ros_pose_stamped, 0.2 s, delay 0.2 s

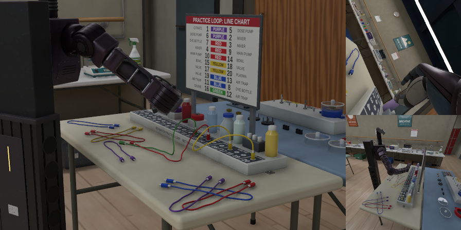R 511 -115 147, 61 55 -57, 6 69 72, 14, tips 12 21 104, 12 58 105, 6 36 62, -8 34 56, -18 33 50. Base. Camera -1146 -1191 526, 84 49 -22, 50 -86 0
pose: {position: {x: 0.5107, y: -0.1152, z: 0.1465}, orientation: {x: 0.153, y: 0.873, z: 0.365, w: 0.286}}
gripper: {position: 0.0135}
thumb: {thumb_x: 0.0124, thumb_y: 0.0209, thumb_z: 0.1041}
index: {index_x: 0.0125, index_y: 0.0577, index_z: 0.1051}
middle: {middle_x: 0.0055, middle_y: 0.0363, middle_z: 0.0625}
ring: {ring_x: -0.0085, ring_y: 0.0338, ring_z: 0.0555}
little: {little_x: -0.0183, little_y: 0.0326, little_z: 0.0503}
base: {forward: 0.0000, left: 0.0000, turn_left: 0.000}

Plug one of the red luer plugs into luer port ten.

pose: {position: {x: 0.4661, y: -0.1391, z: 0.1375}, orientation: {x: -0.080, y: 0.885, z: 0.306, w: 0.342}}
gripper: {position: 0.0140}
thumb: {thumb_x: 0.0124, thumb_y: 0.0205, thumb_z: 0.1040}
index: {index_x: 0.0123, index_y: 0.0578, index_z: 0.1051}
middle: {middle_x: 0.0055, middle_y: 0.0364, middle_z: 0.0627}
ring: {ring_x: -0.0085, ring_y: 0.0338, ring_z: 0.0551}
little: {little_x: -0.0182, little_y: 0.0326, little_z: 0.0503}
base: {forward: 0.0000, left: 0.0000, turn_left: 0.001}
